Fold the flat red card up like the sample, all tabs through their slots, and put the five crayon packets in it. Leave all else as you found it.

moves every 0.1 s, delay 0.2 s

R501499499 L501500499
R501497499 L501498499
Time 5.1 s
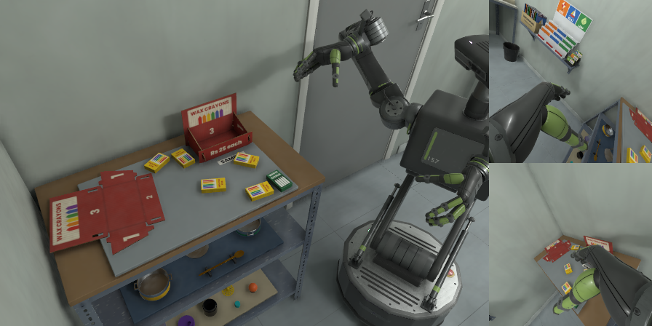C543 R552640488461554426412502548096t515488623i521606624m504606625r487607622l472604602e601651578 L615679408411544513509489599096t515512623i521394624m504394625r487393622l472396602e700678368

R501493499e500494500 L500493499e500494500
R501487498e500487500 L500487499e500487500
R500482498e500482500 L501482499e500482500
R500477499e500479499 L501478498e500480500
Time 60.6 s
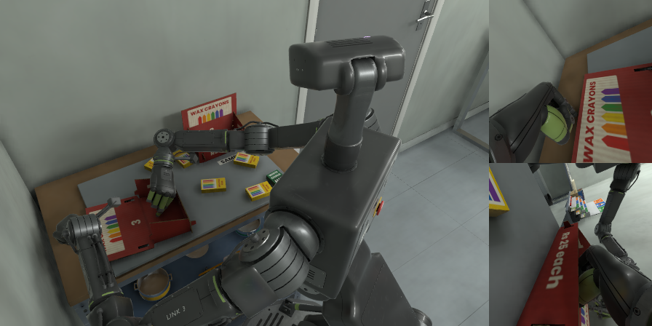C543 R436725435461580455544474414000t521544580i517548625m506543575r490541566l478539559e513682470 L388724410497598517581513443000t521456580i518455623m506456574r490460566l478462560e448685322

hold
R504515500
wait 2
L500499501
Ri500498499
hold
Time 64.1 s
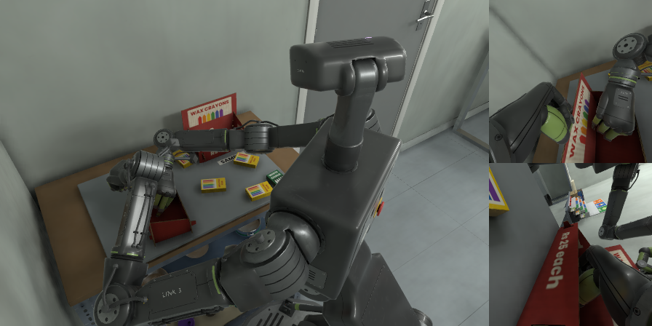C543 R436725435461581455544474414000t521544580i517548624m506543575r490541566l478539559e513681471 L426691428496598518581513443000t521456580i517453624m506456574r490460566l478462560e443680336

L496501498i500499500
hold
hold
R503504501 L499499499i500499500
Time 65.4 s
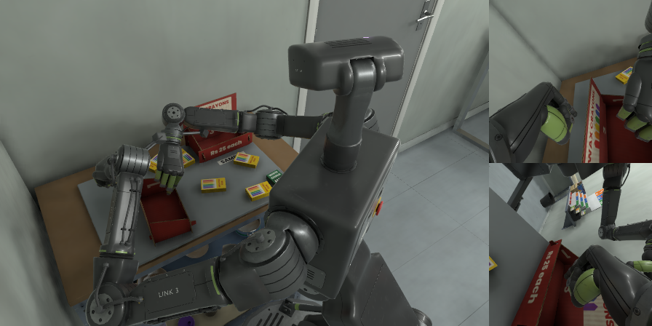C543 R449707445471592473531483406000t521544580i517548624m506543575r490541566l478539559e527676489 L419682425496598518581513443000t521456580i518454624m506456574r490460566l478462560e440674335

R541500529510507490500 L493485496i500499500
R539501528510507490500 L494486496i500499500
R532503522508506491500 L495488497
R522505515506504493500 L497491498i500501500
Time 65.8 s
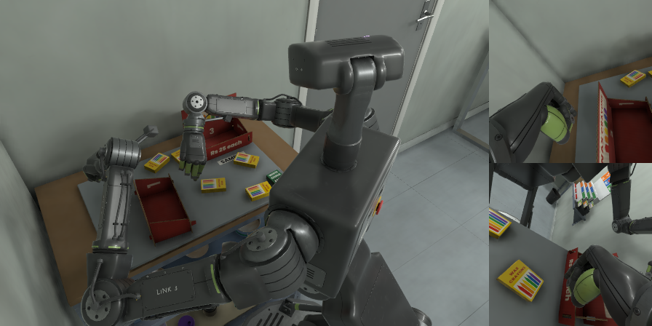C543 R468707459483598491518494402000t521544580i517548625m506543575r490541566l478539559e541674499 L415677423496598518581513443000t521456580i517453624m506456574r490460566l478462560e439671335

R511504508 L498495498
R504501502 Li500500501
hold
hold
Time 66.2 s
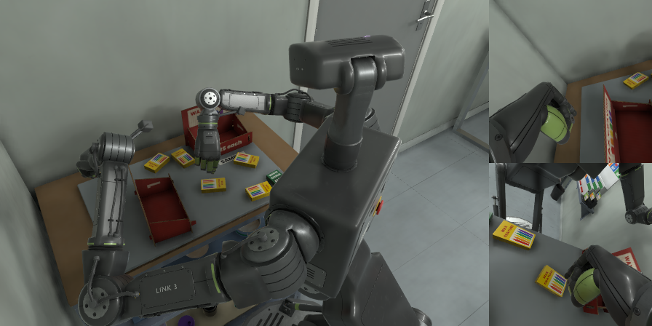C543 R476709465491600499512500401000t521544580i517548625m506543575r490541566l478539559e545674501 L413674423496598518581513443000t521456580i517453624m506456574r490460566l478462560e439670335

hold
hold
R501499499
R501499498 L501500499
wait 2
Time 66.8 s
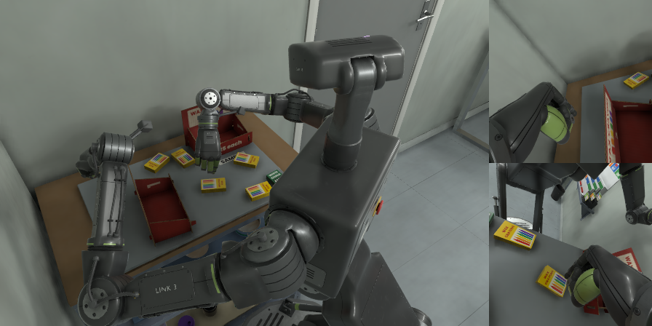C543 R476709464491600499513500401000t521544580i517548625m506543575r490541566l478539559e545674501 L413674423496598518581513443000t521456580i517453624m506456574r490460566l478462560e439670335

hold
Rt500500502i500503501
Rt499499516i498517504
Rt497482537i498532504
Rt495454540i499548499
Rt496450524l501500500
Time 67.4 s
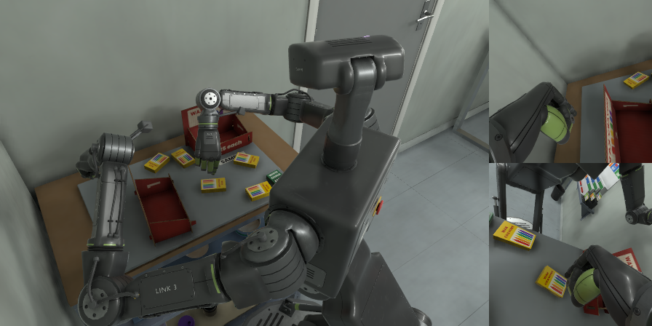C543 R476709464491600499513500401000t520541600i515565628m506543575r490541566l478539559e545674501 L413674423496598518581513443000t521456580i517453624m506456574r490460566l478462560e439670335

hold
Rt499484498i500510497
Rt499493498
hold
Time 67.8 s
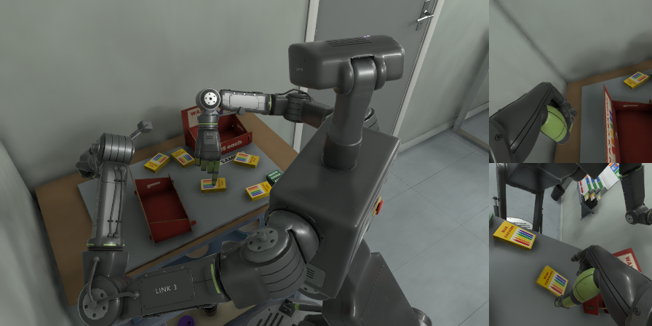C543 R476709464491600499513500401066t516491624i516602625m506543575r490541566l479539559e545674501 L413674423496598518581513443000t521456580i517453624m506456574r490460566l478462560e439670335

Rt500514501i500489501
R501500500t500517502
R501502499t500515501i500488500e499498501
R500504499t500506500i500490500
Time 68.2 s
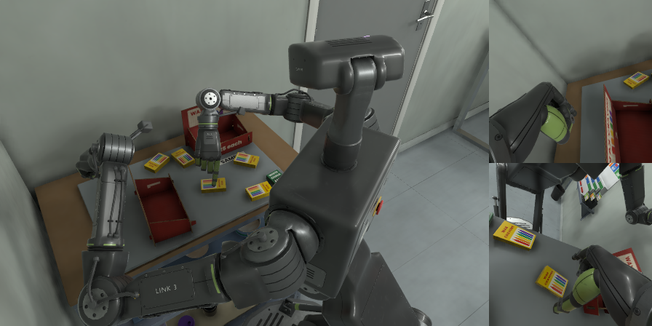C543 R476709464491600499513500401053t515500624i516594626m506543575r490541566l479539559e545674501 L413674423496598518581513443000t521456580i517453624m506456574r490460566l478462560e439670335

R500504499t500505500i500496500
R501505499t500504500i500496500
R501506499t500504500m500500499
R501505499t500501500
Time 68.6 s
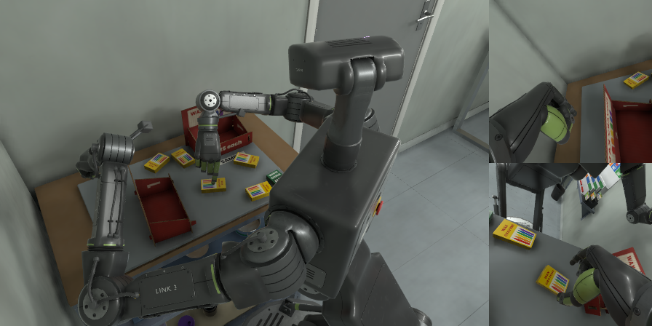C543 R476711464491600499513500401041t515509625i516586626m506543575r490541566l479539559e545674501 L413674423496598518581513443000t521456580i517453624m506456574r490460566l478462560e439670335

R501505499t500503500i500497500
R501505499t499500500i499500500
R501505499t500503500i500496500r500500499
R501505499500499500500t500499500i500501500r500499500
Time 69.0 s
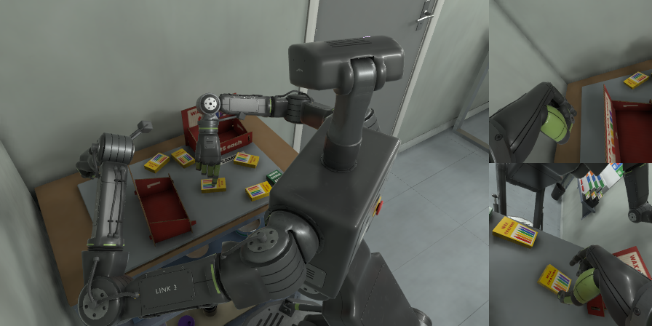C543 R476714464491600499513500401037t515511625i516583626m506543574r490541566l479539559e546675501 L413674423496598518581513443000t521456580i517453624m506456574r490460566l478462560e439670335

R501506499
R501506499
R500509499
R500513500
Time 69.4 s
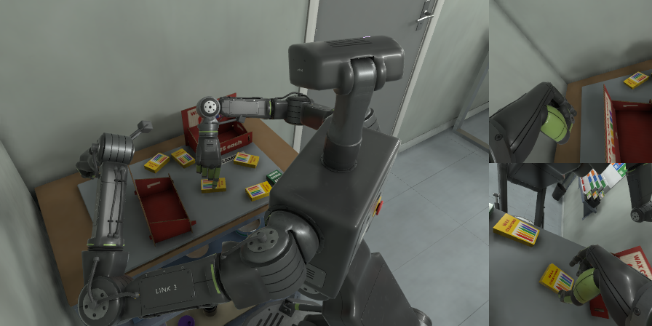C543 R476717464491600499514500401038t515511625i515583626m506543574r490540566l479539559e546676500 L413674423496598518581513443000t521456580i517453624m506456574r490460566l478462560e439670335

R500514500t500510500i500490500r500501500
R500512499t500503500i500497500
R501508499t500499500i500498500
R501503499t500500499i500497500
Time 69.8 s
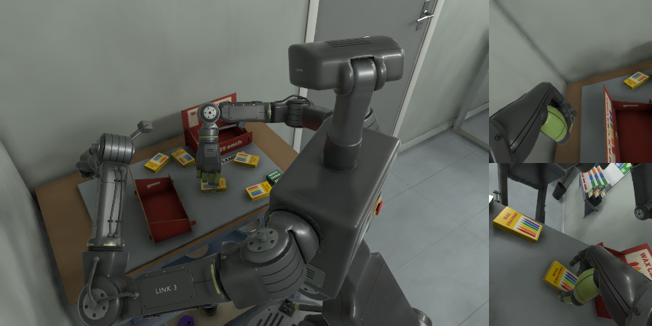C543 R476723464491600499514500401030t515515625i515578626m506543574r490540566l479539559e546679499 L413674423496598518581513443000t521456580i517453624m506456574r490460566l478462560e439670335

Rt500506499i500492499m500500499r500500499l500500499
Rt500503500i500496500m500500501r500499500l501500500
hold
Rt500505500i500494499m501500500r500500499
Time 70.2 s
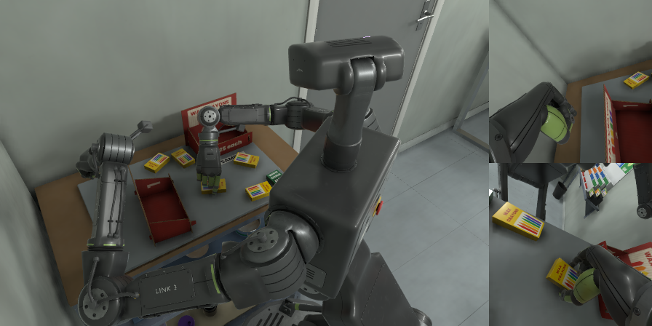C543 R476724464491600499514500401029t515515624i515576626m506543573r490540566l479539559e546679499 L413674423496598518581513443000t521456580i517453624m506456574r490460566l478462560e439670335

Rt501510499i501489498m501500497r500500497l500500498
R501495500t501512498i501488498
R501488500m500500497r500500497l501500497
R500476499500499500500t500512498i501488498m500500497r500500497
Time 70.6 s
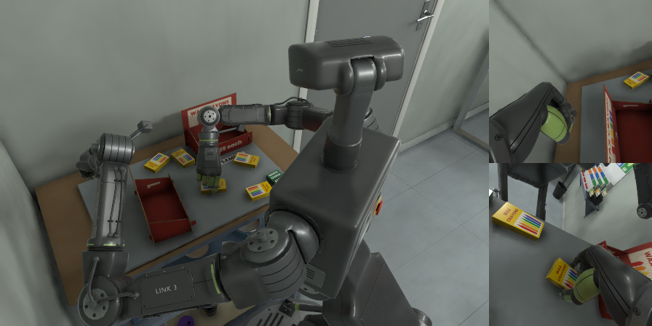C543 R476724464491600499514500401028t515516624i515574625m507543572r490540564l479539558e546679499 L413674423496598518581513443000t521456580i517453624m506456574r490460566l478462560e439670335

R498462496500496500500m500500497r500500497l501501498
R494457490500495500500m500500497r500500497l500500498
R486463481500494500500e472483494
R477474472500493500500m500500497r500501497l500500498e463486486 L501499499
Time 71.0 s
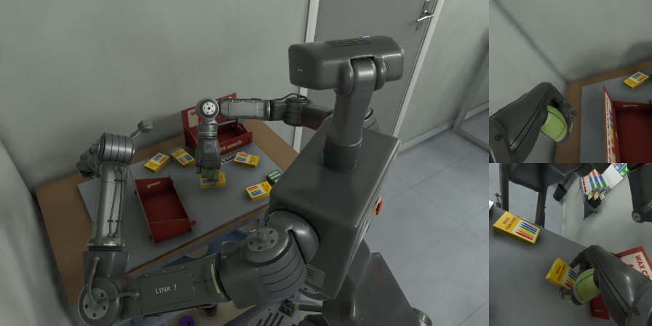C543 R475709462491600498518500402027t515517624i515575625m507543568r490540560l479540555e542674500 L413674423496598518581513443000t521456580i517453624m506456574r490460566l478462560e439670335

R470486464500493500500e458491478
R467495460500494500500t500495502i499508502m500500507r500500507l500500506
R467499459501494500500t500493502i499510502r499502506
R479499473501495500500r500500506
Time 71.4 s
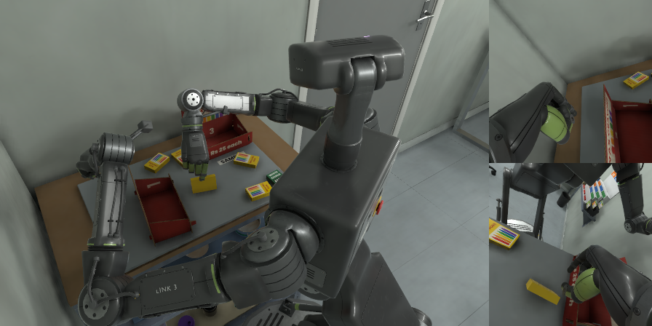C543 R462702447492600497528499404013t515526623i516565624m507543567r490540560l479539555e524669491 L413674423496598518581513443000t521456580i517453624m506456574r490460566l478462560e439670335

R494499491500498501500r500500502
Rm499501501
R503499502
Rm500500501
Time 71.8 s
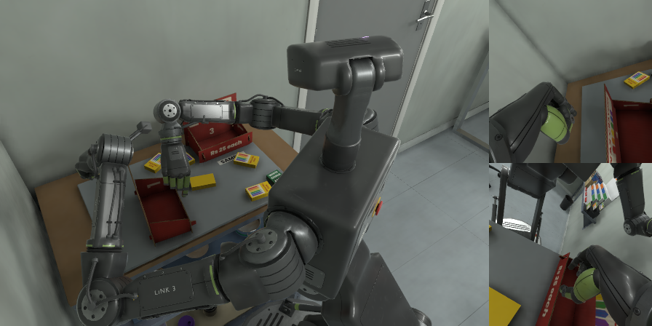C543 R456702440492600498532500405023t515520625i515573625m507543573r490540566l479539560e518669485 L413674422496598518581513443000t521456580i517453624m506456574r490460566l478462560e439670335

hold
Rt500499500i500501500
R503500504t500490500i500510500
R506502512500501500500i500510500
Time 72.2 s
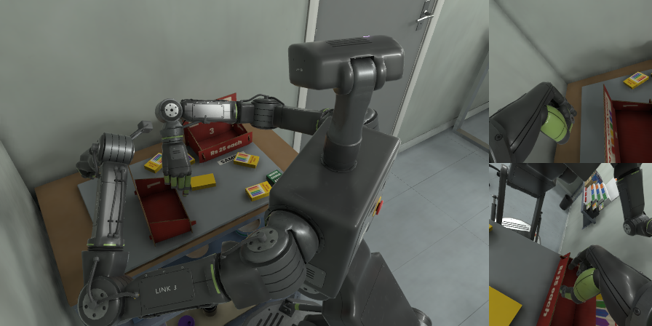C543 R456702441492600497532500405023t515520625i515574625m506543574r490540566l479539560e518669485 L413674423496598518581513443000t521456580i517453624m506456574r490460566l478462560e439670335

R511505525
R516507537500502500500
R518509544500503500500
R519510545500503500500
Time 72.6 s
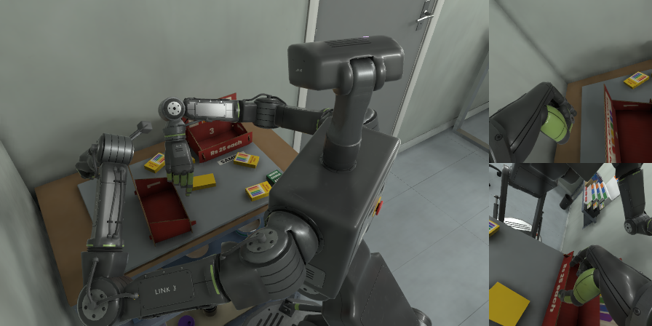C543 R459704448492600498531500405037t515511625i515583625m506543575r490540566l479539560e524670490 L413674422496598518581513443000t521456580i517453624m506456574r490460566l478462560e439670335

R517508539500502500500
R512505528500502500500
R507503516
hold
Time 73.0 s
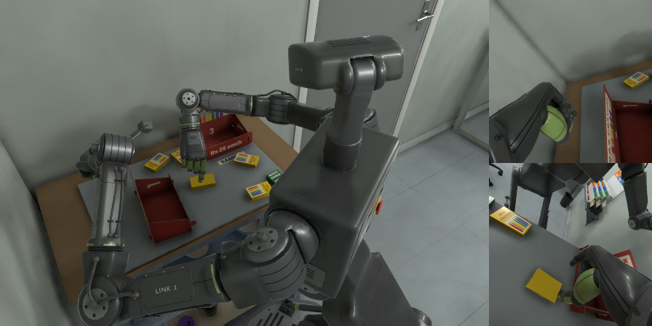C543 R466708467491600497527500404038t515510625i515583625m506543575r490540566l479539560e533671497 L413674423496598518581513443000t521456580i517453624m506456574r490460566l478462560e439670335

R501499500
hold
hold
R501502499
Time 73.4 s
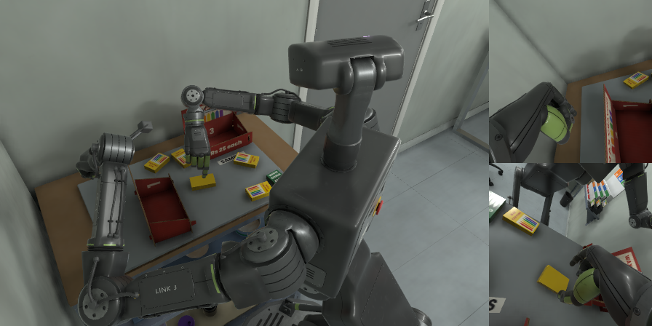C543 R468709469492600498526500403038t515510625i515583625m506543575r490540566l479539560e534671497 L413674423496598518581513443000t521456580i517453624m506456574r490460566l478462560e439670335

R501508499e500500500
R500516499
R499524500
R500527499
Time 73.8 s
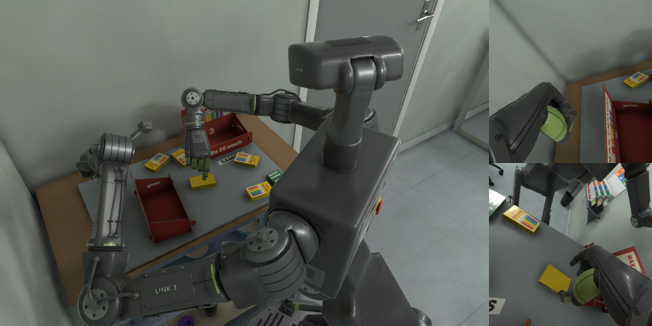C543 R467713469492600498526500403038t515510625i515583625m506543575r490540566l479539560e534672497 L413674423496598518581513443000t521456580i517453624m506456574r490460566l478462560e439670335

R500524499t500503500i500499500
R500516499t500507500i500490500
R501509499t500506500
R501503500t500504500i500495500
